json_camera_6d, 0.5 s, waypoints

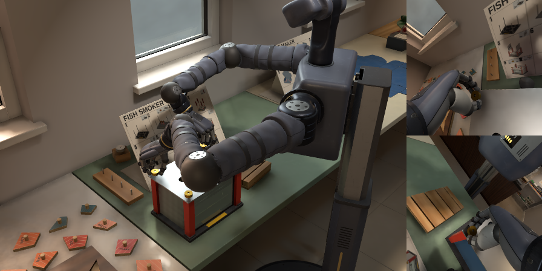R -1 32 1612, 1 85 53, 95 16 -28, 20, tips 14 29 125, 24 63 126, 6 65 126, -10 40 66, -21 39 60. L -155 115 1483, 1 85 52, 96 14 -25, 21, tips 15 -28 124, 24 -63 126, 6 -65 125, -10 -40 66, -21 -39 60. Base. Camera 1062, -1 -85 -53
{"right": {"position": [-0.001, 0.032, 1.612], "rotation": [0.323, -0.506, 0.800, 0.946, 0.162, -0.280], "gripper": 0.020, "thumb": [0.014, 0.029, 0.125], "index": [0.024, 0.063, 0.126], "middle": [0.006, 0.065, 0.126], "ring": [-0.010, 0.040, 0.066], "little": [-0.021, 0.039, 0.060]}, "left": {"position": [-0.155, 0.115, 1.483], "rotation": [0.290, -0.505, 0.813, 0.957, 0.141, -0.254], "gripper": 0.021, "thumb": [0.015, -0.028, 0.124], "index": [0.024, -0.063, 0.126], "middle": [0.006, -0.065, 0.125], "ring": [-0.010, -0.040, 0.066], "little": [-0.021, -0.039, 0.060]}, "base": [0.000, 0.000, 0.000]}

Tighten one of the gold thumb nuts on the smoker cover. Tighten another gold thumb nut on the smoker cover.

{"right": {"position": [-0.001, 0.032, 1.613], "rotation": [0.855, -0.286, 0.433, 0.519, 0.444, -0.731], "gripper": 0.003, "thumb": [0.017, 0.042, 0.120], "index": [0.023, 0.056, 0.123], "middle": [0.006, 0.055, 0.122], "ring": [-0.010, 0.040, 0.060], "little": [-0.020, 0.039, 0.055]}, "left": {"position": [-0.156, 0.116, 1.482], "rotation": [0.835, -0.302, 0.460, 0.550, 0.427, -0.718], "gripper": 0.003, "thumb": [0.015, -0.043, 0.120], "index": [0.023, -0.054, 0.123], "middle": [0.006, -0.055, 0.123], "ring": [-0.010, -0.040, 0.060], "little": [-0.021, -0.039, 0.055]}, "base": [0.000, 0.000, 0.000]}
